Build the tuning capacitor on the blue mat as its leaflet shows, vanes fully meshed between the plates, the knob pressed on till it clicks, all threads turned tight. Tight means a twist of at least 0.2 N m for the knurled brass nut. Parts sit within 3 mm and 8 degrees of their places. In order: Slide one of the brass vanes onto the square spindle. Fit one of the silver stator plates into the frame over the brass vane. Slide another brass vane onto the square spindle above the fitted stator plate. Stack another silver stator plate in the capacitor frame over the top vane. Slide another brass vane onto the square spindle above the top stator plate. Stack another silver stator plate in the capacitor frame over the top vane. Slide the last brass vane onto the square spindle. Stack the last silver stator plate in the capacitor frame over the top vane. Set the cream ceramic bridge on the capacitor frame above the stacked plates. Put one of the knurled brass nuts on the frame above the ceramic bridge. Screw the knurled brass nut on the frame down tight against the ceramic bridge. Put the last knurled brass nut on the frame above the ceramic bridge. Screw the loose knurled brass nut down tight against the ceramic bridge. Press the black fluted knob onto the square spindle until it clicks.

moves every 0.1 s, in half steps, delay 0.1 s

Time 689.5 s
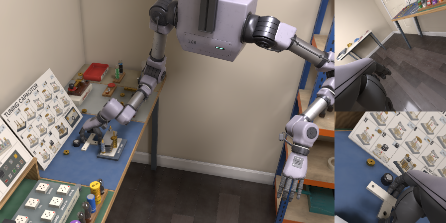C534 R421786609499600500402499521055t515511624i524581625m505581625r489540562l473538556e492724670 L620758513500600500544500590096t515512623i526395624m505394625r484394622l460398603e679674591

R500494500t500507500r500501498l500500498
R500480500
R500456500
R500430500i500497500r500501498l500501499
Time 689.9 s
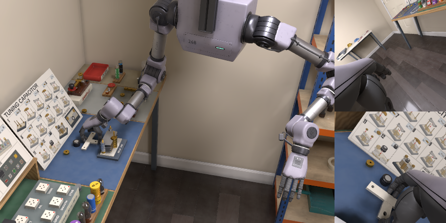C534 R421783609499600500402499521054t514511624i524581625m505580625r488541560l473538554e492724670 L620758513500600500544500590096t515512623i526395624m505394625r484394622l460398603e679674591

R510414494500498500500
R526408485
R546418477
R562430471500498500500
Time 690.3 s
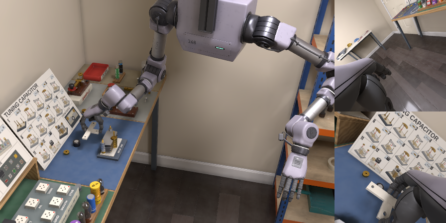C534 R424766607499600500402499520054t514511624i524581625m505580625r488542558l473539553e493724672 L620758513500600500544500590096t515512623i526395624m505394625r484394622l460398603e679674591

R573448465
R578472462
R569492466
R551504474
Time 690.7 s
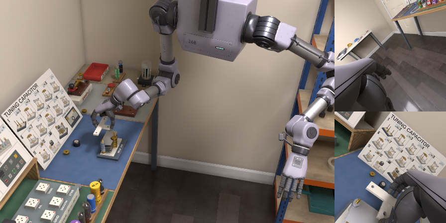C534 R440756600499600500402499519054t514511624i524581625m505580625r488542558l473539553e509726662 L620758513500600500544500590096t515512623i526395624m505394625r484394622l460398603e679674591

R525508487500498500500
hold
R502502500
hold
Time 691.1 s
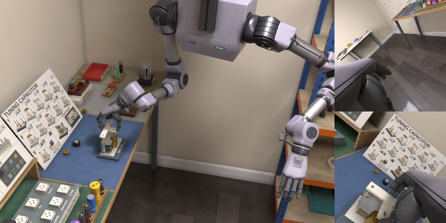C534 R445757598499600500402499518054t514511624i524581625m505580625r488542558l473539553e519725657 L620758513500600500544500590096t515512623i526395624m505394625r484394622l460398603e679674591

hold
R500502500
R500506500498502500500
R500510502
R500512502498502500500
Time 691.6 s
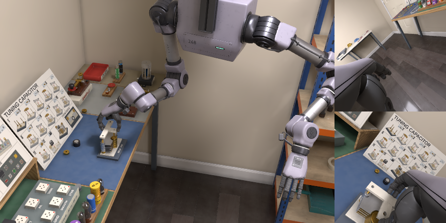C534 R445758598499600499402499519054t514511624i524581625m505580625r488542558l473539553e519725657 L620758513500600500544500590096t515512623i526395624m505394625r484394622l460398603e679674591

R500512502
R502514500
R502512500
R500512500
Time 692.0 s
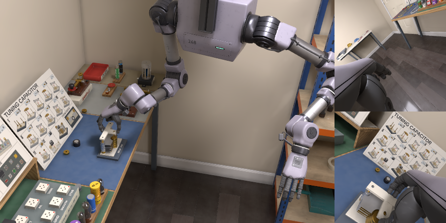C534 R445761598499600499402500520054t514512624i524581625m505581625r488542558l473539553e519725658 L620758513500600500544500590096t515512623i526395624m505394625r484394622l460398603e679674591

R500512500
R500512500
R500512500
R500512500
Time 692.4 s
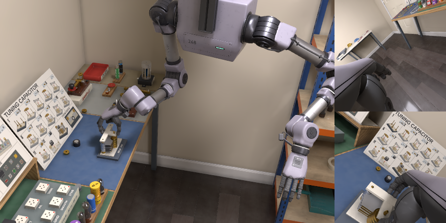C534 R445763598499600499402500520054t514512624i524581625m505581625r488542558l473539553e519725659 L620758513500600500544500590096t515512623i526395624m505394625r484394622l460398603e679674591

R500512498l500501499
R500508498t500503500i500498500m500498500
R500504500t500499500i500501500m500500501l500499500
Rm500501500l500499501
